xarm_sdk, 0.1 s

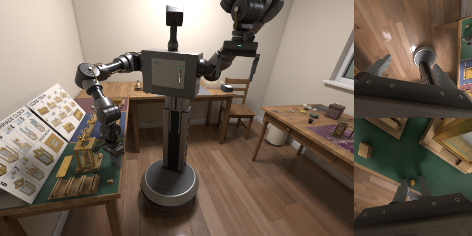R 539 -134 15, 1 0 -100, -29 -96 0, 30. L 425 375 513, 0 0 -100, 0 -100 0, 110. Base. Camera 1091 357 647, -85 -25 -46, -31 95 5
right.set_servo_cartesian([539.2, -134.0, 14.5, -179.8, -0.3, -16.9])
right.set_gripper_position(233)
left.set_servo_cartesian([425.1, 375.0, 513.5, 180.0, 0.0, 0.0])
left.set_gripper_position(850)
base.move(0.0, 0.0, 0.0)

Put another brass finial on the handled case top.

right.set_servo_cartesian([539.3, -133.7, 14.4, -179.8, -0.3, -16.9])
right.set_gripper_position(203)
left.set_servo_cartesian([425.0, 375.0, 513.5, 180.0, 0.0, 0.0])
